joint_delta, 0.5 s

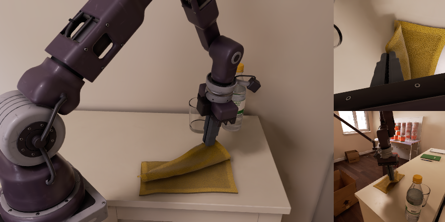R joints 0 48 7 99 9 30 18, 546 32 882, 6 18 -98, -34 -92 -19, 3. Camera 9 -411 1359, 57 65 -50, 75 -66 0

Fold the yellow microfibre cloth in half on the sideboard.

R807536699507511562189502
